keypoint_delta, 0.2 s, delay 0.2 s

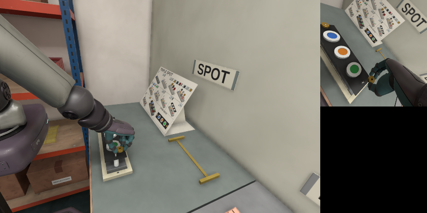R -113 358 401, 1 100 -1, 69 0 72, 16, tips 15 31 124, 24 62 125, 6 61 125, -10 41 57, -21 41 52. Base. Camera 472, 3 43 90, 100 -7 0

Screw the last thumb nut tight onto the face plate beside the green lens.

R484500500509499512488499493t500508498i499495499m500496499r500502499l500501500 B500500500
